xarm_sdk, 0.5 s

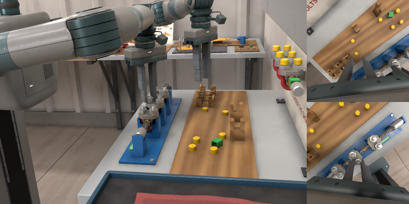R 498 29 93, 0 0 -100, -69 -72 0, 23. L 656 154 131, 1 0 -100, -45 -89 0, 35. Camera 818 -1006 447, -27 91 -33, 96 26 -6
right.set_servo_cartesian([498.2, 28.9, 92.9, -180.0, -0.1, -43.7])
right.set_gripper_position(153)
left.set_servo_cartesian([655.9, 153.7, 131.0, 180.0, -0.4, -26.6])
left.set_gripper_position(234)

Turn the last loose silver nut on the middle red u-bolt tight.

right.set_servo_cartesian([497.8, 27.6, 93.0, -180.0, -0.1, -27.1])
right.set_gripper_position(220)
left.set_servo_cartesian([656.0, 153.7, 130.9, 180.0, -0.4, -26.6])
